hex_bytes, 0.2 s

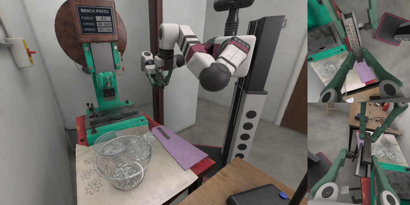R 23 192 703, 33 52 -79, -92 1 -39, 60. L 37 173 632, -9 97 23, 93 0 37, 16. Camera 393, -2 40 92, 100 4 0

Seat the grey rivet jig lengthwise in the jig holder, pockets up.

8008008008008008008837F27FE82F8017FE7F1FFF
